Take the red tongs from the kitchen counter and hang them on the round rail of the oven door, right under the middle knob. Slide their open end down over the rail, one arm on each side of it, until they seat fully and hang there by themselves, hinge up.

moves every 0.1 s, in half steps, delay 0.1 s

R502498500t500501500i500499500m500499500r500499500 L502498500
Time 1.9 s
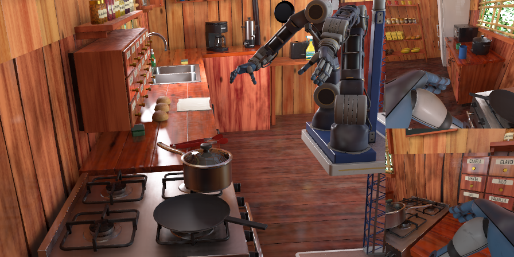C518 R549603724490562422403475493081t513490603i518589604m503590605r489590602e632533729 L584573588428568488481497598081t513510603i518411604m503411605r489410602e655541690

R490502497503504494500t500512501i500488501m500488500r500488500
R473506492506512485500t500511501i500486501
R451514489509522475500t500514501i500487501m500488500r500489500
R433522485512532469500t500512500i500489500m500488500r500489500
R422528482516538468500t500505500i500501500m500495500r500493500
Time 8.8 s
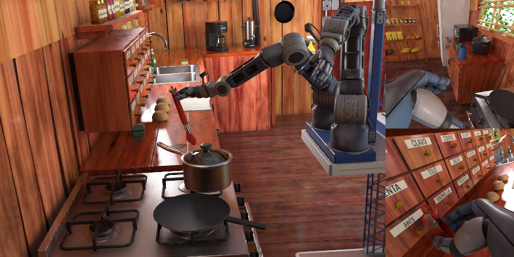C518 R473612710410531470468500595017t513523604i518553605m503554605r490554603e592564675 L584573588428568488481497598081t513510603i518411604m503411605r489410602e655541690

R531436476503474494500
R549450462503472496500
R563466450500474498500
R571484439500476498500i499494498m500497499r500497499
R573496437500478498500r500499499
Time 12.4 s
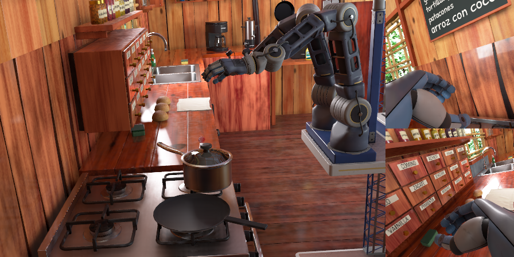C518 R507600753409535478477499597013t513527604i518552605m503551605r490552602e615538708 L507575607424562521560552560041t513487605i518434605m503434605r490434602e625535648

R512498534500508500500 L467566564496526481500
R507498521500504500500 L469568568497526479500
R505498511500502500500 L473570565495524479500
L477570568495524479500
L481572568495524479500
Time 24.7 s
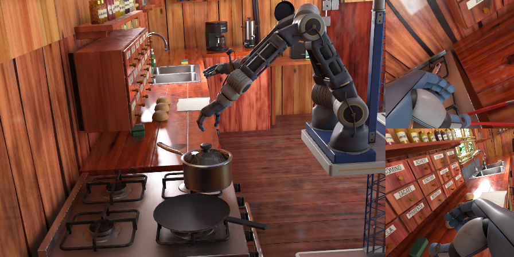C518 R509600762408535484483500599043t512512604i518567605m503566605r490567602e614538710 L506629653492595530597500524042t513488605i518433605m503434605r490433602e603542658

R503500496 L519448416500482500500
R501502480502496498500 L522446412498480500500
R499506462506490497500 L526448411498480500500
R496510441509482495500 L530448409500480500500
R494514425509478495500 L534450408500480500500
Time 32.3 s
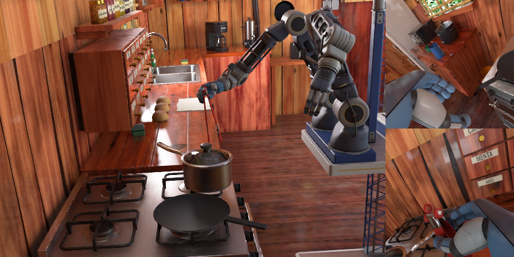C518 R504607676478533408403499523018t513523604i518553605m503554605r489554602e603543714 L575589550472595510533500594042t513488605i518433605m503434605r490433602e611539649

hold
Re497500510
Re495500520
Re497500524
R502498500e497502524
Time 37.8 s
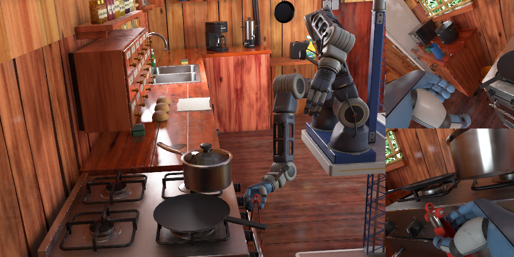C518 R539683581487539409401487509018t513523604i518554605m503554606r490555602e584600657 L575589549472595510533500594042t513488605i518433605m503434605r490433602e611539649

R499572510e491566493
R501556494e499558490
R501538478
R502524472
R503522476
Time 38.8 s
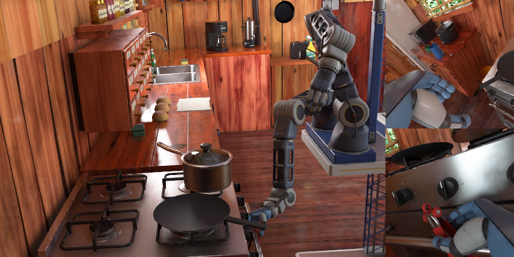C518 R539705578486538408401487509019t514523604i518554605m503555606r490556602e584622653 L575589549472595510533500594042t513488605i518433605m503434605r490433602e611539649

hold
R504506503t498511497i499495499
Rt499504499i500498499m500498499r500499500
R504504503t500499500i500501500m500501500r500501500
R503502504t500497500i500503500m500503500r500503500
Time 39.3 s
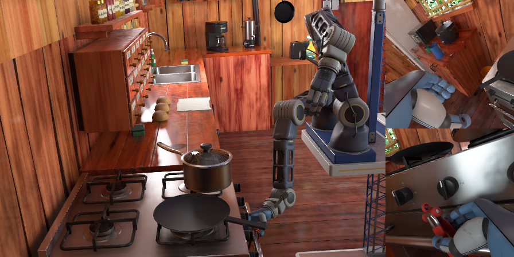C518 R539706578487538408401487509020t515522604i518555605m503555606r490556602e584622654 L575589549472595510533500594042t513488605i518433605m503434605r490433602e611539649

R505498511t500495500i500505500m500505500r500505500
R504492519t499492500i500509500m500509499r500507500
R502484529t499494500i500507500r500507500
R505478535t498497500m500504500r500504500
R520476533i499501500r500501500
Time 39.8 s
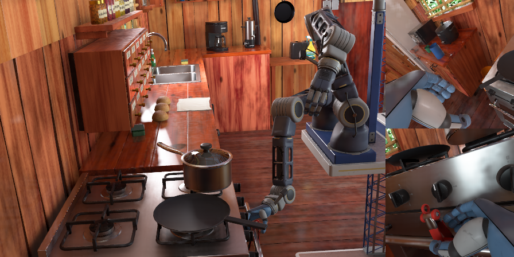C518 R539704582487539409401487509037t514515604i518564605m503565605r490565602e583619655 L575589549472595510533500594042t513488605i518433605m503434605r490433602e611539649

R535472525
R550470517
R559468512
R567464509e526456487
R571462511e528460486
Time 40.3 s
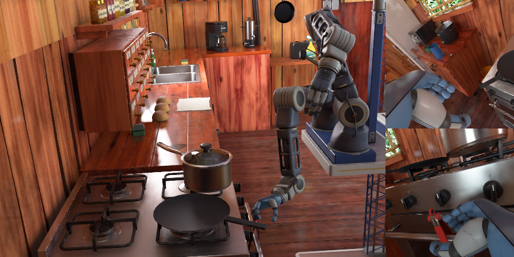C518 R551697588487539409401487509037t513514604i517564605m503564606r490565602e584609655 L575589549472595510533500594042t513488605i518433605m503434605r490433602e611539649

R565466511e523464491
R549474509e517474494
R528484504e511488495
hold
R502498500
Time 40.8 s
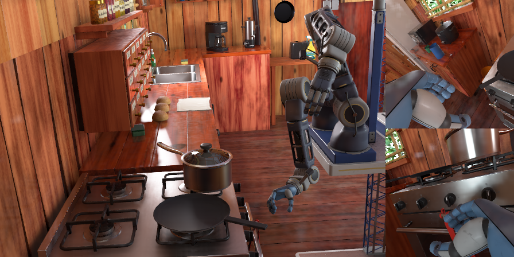C518 R564690590487539409401487509037t513514604i517564605m503564606r490565602e590600652 L575589549472595510533500594042t513488605i518433605m503434605r490433602e611539649

hold
hold
hold
hold
hold
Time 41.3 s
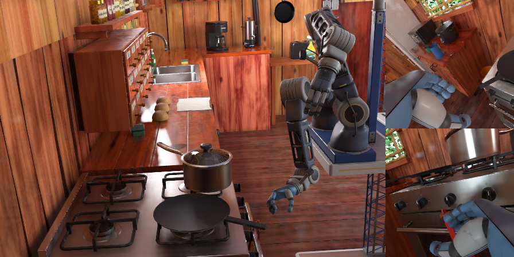C518 R564690589487539409401487509037t513514604i517564605m503564606r490565602e590600652 L575589549472595510533500594042t513488605i518433605m503434605r490433602e611539649

hold
hold
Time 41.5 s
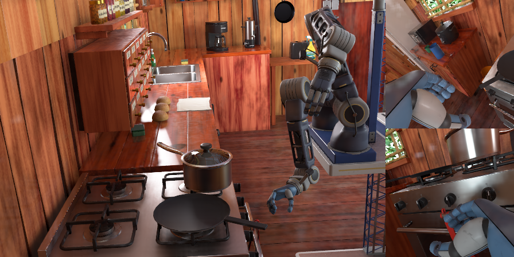C518 R564690589487539409401487509037t513514604i517564605m503564606r490565602e590600652 L575589549472595510533500594042t513488605i518433605m503434605r490433602e611539649

hold
hold
hold
hold
hold
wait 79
done
